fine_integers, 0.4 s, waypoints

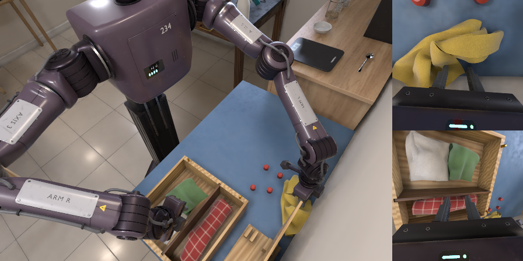R 404 -227 161, -12 41 -91, -25 87 42, 31. L 642 142 20, 19 -3 -98, 1 100 -3, 39. Base. Camera 651 -292 901, -48 34 -80, 69 72 -10
40412,-22688,16054,4195,-29793,-6598,3083,64169,14172,1983,146,29490,-396,3885,0,0,0

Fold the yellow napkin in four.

40436,-22720,16039,4195,-29794,-6600,3083,64472,13861,1438,153,29492,-397,3785,3,4,-2
